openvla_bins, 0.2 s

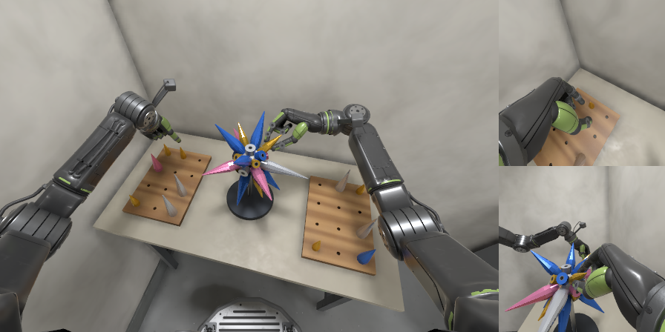R 56 -64 587, -74 66 14, -68 -73 -10, 6, tips 16 30 124, 16 57 124, 7 45 62, -10 43 56, -22 42 51. L -242 -95 718, 37 46 81, 68 46 -57, 16, tips 15 -25 125, 15 -69 125, 6 -44 74, -10 -40 66, -21 -39 60. Base. Head 0 52. Camera 1417, 0 -61 -79

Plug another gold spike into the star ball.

128 128 128 128 128 128 0 127 128 128 128 128 128 128 128 128 128 128 128 128 128 128 123 133 165 118 105 158 45 128 128 128 128 128 128 128 128 128 128 128 128 128 128 128 128 128 128 128 128
